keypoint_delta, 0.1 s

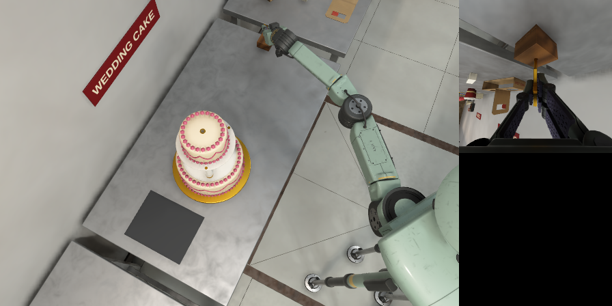R 110 1206 1033, -24 61 75, -95 0 -30, 5. Base. Camera 2097, -4 93 36, 100 4 0

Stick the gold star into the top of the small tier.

R499467498497499498505499501
